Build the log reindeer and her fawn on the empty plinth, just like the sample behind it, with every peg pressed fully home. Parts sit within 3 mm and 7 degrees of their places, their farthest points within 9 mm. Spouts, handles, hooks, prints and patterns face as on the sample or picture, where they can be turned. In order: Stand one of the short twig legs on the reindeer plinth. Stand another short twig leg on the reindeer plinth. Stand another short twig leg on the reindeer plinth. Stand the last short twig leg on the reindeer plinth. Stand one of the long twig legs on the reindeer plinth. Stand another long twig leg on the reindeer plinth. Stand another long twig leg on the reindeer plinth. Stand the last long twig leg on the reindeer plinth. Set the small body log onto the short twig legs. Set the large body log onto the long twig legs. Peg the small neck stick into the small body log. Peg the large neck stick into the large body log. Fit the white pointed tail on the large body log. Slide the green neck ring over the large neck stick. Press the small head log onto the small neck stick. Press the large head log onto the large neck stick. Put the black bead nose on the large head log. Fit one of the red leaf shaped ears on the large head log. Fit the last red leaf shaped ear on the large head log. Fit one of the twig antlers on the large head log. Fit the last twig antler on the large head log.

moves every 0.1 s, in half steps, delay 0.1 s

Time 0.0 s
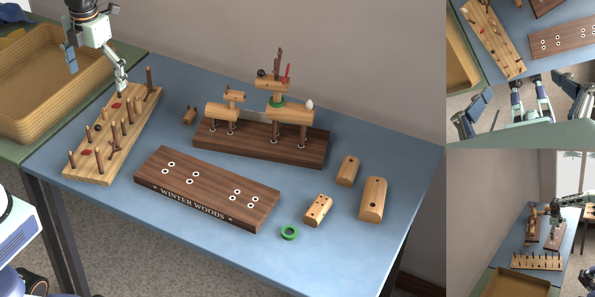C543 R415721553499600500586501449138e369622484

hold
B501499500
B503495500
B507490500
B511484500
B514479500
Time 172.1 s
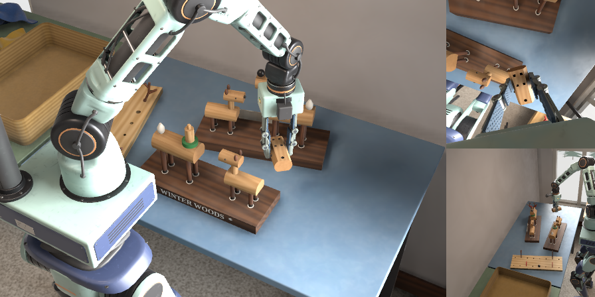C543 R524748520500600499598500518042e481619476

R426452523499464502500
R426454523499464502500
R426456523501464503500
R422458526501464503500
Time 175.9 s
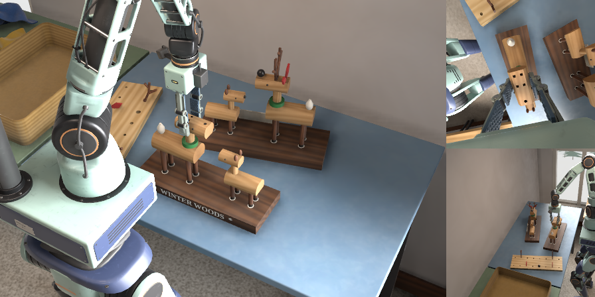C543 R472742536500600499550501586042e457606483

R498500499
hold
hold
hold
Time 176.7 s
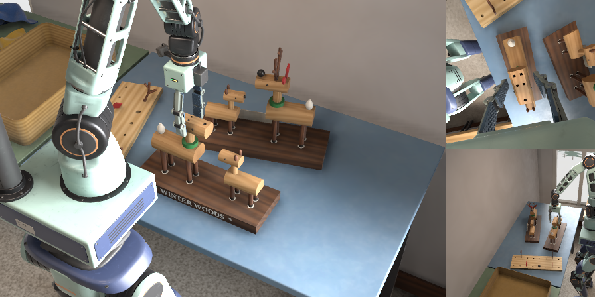C543 R472739537500600499550501586066e455605481

R499460502
R502476501
hold
hold
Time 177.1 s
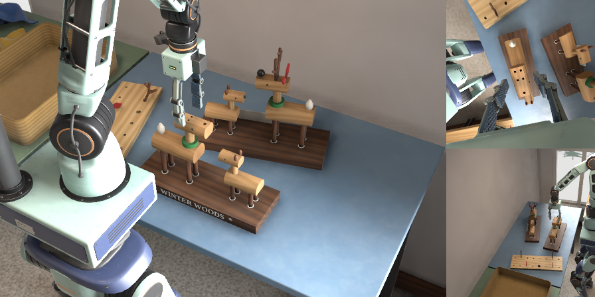C543 R472732537500600499550501587066e446602480

R498502499500500500460
R498500499500500500460
R500500500500500500460
R503500499500500500460
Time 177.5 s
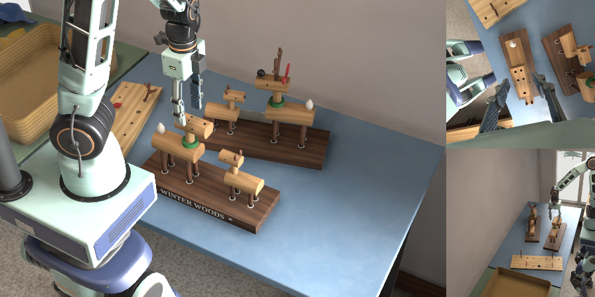C543 R471732537500600499550501587055e446602480

R500500500500500500460
R500500500500500500465
hold
hold
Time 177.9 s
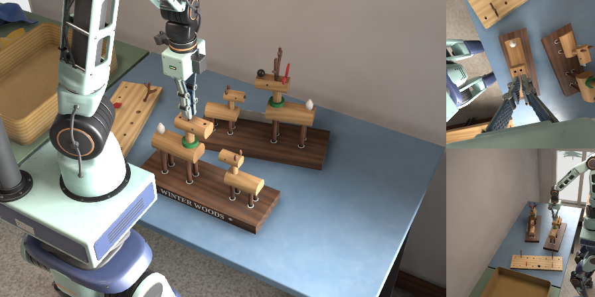C543 R472732537500600499550501587000e446602480

R500502500
R500510500
R500520500
R500522500
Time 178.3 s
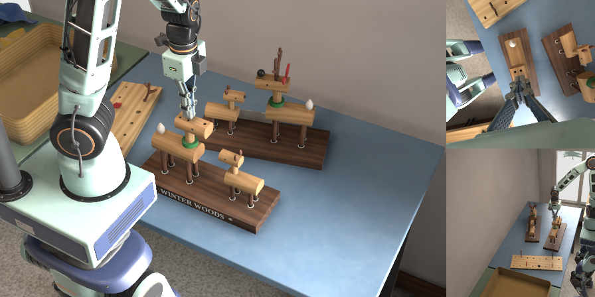C543 R472734537500600499550501587000e447602480

R499520502
R498526499
R498530499
R498532499
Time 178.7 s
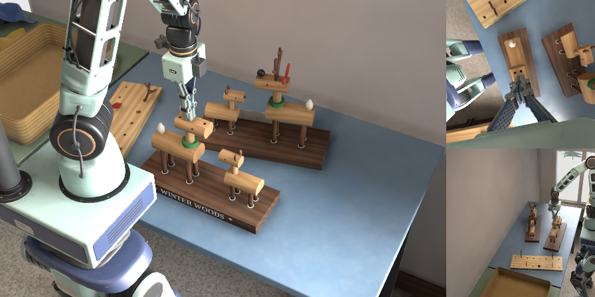C543 R471735537501600499550501587000e450603480

R501530498
R501520498
R499508497
R499498497
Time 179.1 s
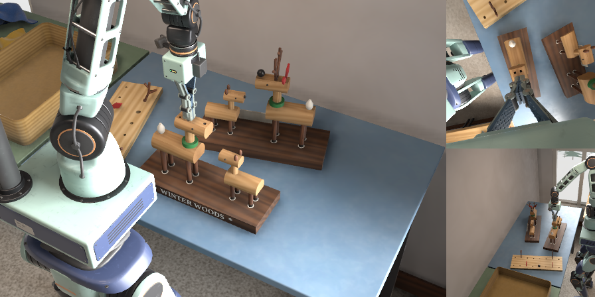C543 R472735537500600499550501587000e450603480

R500492500
R500492500
hold
hold
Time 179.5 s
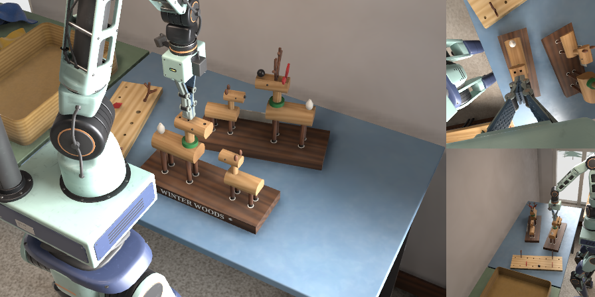C543 R471734537500600499550501587000e447603480

hold
R496480502500504500500
R489464510500510500540
R466472523500518500500
R445492541500524500500
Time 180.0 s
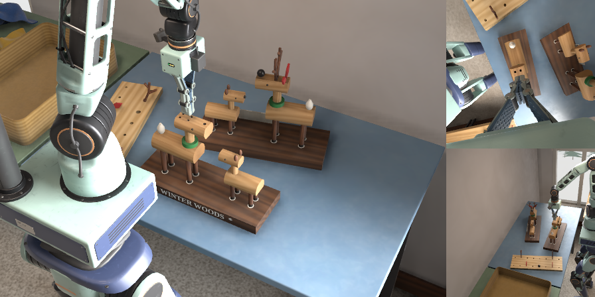C543 R470730538500600499553501585000e442601480

R429510554500532500500
R423526560502536501500
R418536561502536501500
R418540561501536503500e552526564
